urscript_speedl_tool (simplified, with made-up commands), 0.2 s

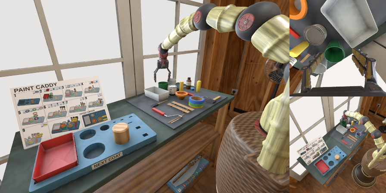R 142 305 1128, 0 97 25, -100 -1 2, 104. Base. Camera 1278, -2 38 93, 100 4 0

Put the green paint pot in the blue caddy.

speedl(in_tool([-0.063, -0.039, 0.010, 0.03, -0.05, 0.05]), a=5)
rq_move(54)
set_base([0.000, 0.000, 0.00])
